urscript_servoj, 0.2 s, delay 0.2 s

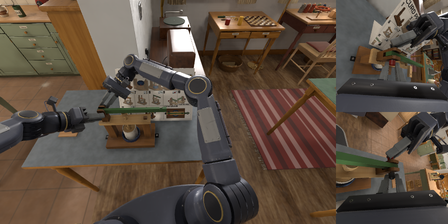R joints 0 70 50 48 -9 78 -148, 553 119 227, -33 75 -57, 18 65 74, 17. L joints 48 22 47 112 26 33 -31, 487 141 227, 39 -71 -59, -18 -69 71, 16. Torso joints 502. Base. Head -17 50. Camera 47 -21 711, 61 -19 -77, -30 -95 0
servoj([-0.0045, 1.2234, 0.8640, 0.8369, -0.1574, 1.3646, -2.5800]) # right
rq_move(217) # right
servoj([0.8345, 0.3852, 0.8255, 1.9494, 0.4593, 0.5772, -0.5334]) # left
rq_move(217) # left
set_torso([0.502])
set_base([0.000, 0.000, 0.0000])
set_head([-0.3013, 0.8781])

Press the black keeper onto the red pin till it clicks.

servoj([-0.0118, 1.2326, 0.8611, 0.8084, -0.1580, 1.3827, -2.5829]) # right
rq_move(255) # right
servoj([0.8231, 0.3913, 0.8201, 1.9444, 0.4562, 0.5623, -0.5237]) # left
rq_move(253) # left
